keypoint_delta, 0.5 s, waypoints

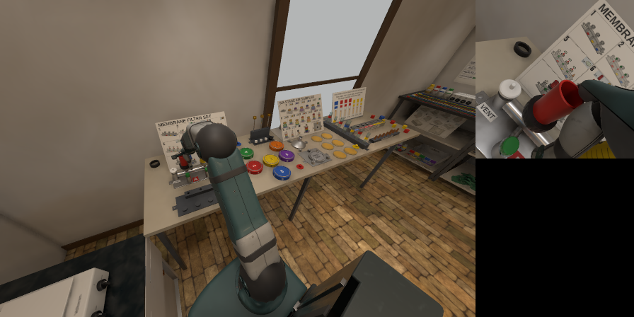R -276 608 660, 2 100 -3, -50 4 86, 68, tips 15 8 125, 24 94 125, 6 87 126. Base. Head -38 41. Camera 709, 0 65 76, 100 0 0

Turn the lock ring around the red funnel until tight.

R497500523479511539486484530t500500500i499492501m500499500 B500500500
